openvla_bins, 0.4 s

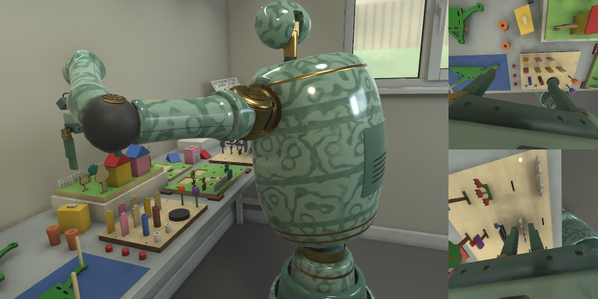R 114 0 1538, 5 97 25, 92 6 -39, 22. L -312 21 823, 4 97 25, 62 -23 75, 110. Base. Camera 420, -5 -97 -25

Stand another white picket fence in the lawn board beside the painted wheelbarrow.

128 131 129 128 128 128 50 128 128 128 128 128 128 255 128 128 128
